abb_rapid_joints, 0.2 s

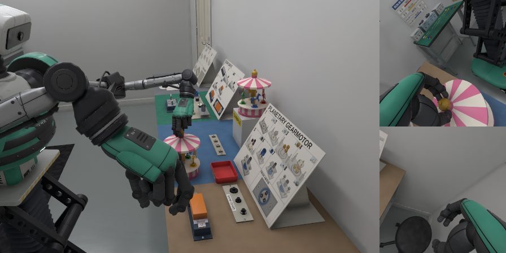R joints 133 77 -109 102 -98 78 -146, 498 -401 1210, -1 -1 -100, 98 -18 -1, 34, tips 15 22 124, 24 72 126, 6 71 125, -10 40 66, -21 39 60. L joints 60 47 -45 71 100 -101 -88, 494 283 993, 1 0 -100, 30 95 0, 23, tips 14 -28 124, 24 -66 125, 6 -65 125, -10 -42 57, -22 -41 52. Torso joints 322. Base. Camera 561 -768 1512, -3 90 -43, 100 1 -4
T_ROB_R: MoveAbsJ [133.1,77.4,-108.6,101.7,-98.2,78.0,-146.2], vmax, fine, tool0;
T_ROB_R: g_MoveTo 34.1;
T_ROB_R: Set_thumb [15.0,22.3,124.1];
T_ROB_R: Set_index [24.2,71.6,125.7];
T_ROB_R: Set_middle [5.8,71.1,125.2];
T_ROB_R: Set_ring [-10.0,40.3,65.9];
T_ROB_R: Set_little [-21.0,39.1,59.8];
T_ROB_L: MoveAbsJ [59.8,47.5,-44.8,71.1,100.4,-100.5,-88.2], vmax, fine, tool0;
T_ROB_L: g_MoveTo 22.6;
T_ROB_L: Set_thumb [14.3,-28.1,124.0];
T_ROB_L: Set_index [23.8,-66.2,124.7];
T_ROB_L: Set_middle [6.0,-65.1,124.5];
T_ROB_L: Set_ring [-9.7,-41.5,57.4];
T_ROB_L: Set_little [-22.2,-40.8,52.0];
Set_torso [321.9];
Set_base [0.0,0.0,0.0];

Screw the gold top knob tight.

T_ROB_R: g_MoveTo 34.2;
T_ROB_R: Set_thumb [15.1,22.3,124.1];
T_ROB_R: Set_ring [-10.1,40.4,65.5];
T_ROB_R: Set_little [-20.6,39.1,59.8];
T_ROB_L: MoveAbsJ [59.6,47.6,-44.7,71.3,100.4,-100.3,-87.8], vmax, fine, tool0;
T_ROB_L: g_MoveTo 23.0;
T_ROB_L: Set_thumb [14.6,-27.8,124.0];
T_ROB_L: Set_index [23.8,-66.5,124.8];
T_ROB_L: Set_middle [6.0,-65.7,124.3];
T_ROB_L: Set_ring [-9.9,-41.5,56.7];
T_ROB_L: Set_little [-21.9,-41.1,52.1];
Set_base [0.1,0.0,0.0];
